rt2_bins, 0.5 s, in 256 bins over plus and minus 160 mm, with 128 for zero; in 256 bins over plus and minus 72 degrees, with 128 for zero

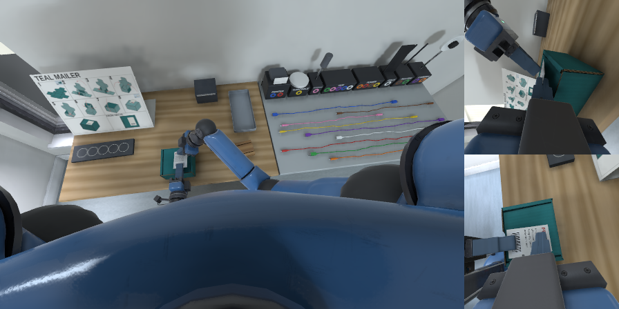R 410 185 882, 0 61 -79, 100 0 0, 0. L 344 192 874, 98 -1 -20, -20 0 -98, 0. Base. Camera 87 -7 1597, 37 -5 -93, -12 -99 0

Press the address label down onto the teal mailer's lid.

0 128 128 119 128 128 128 255 128 128 128 128 128 128 222 128 128 128
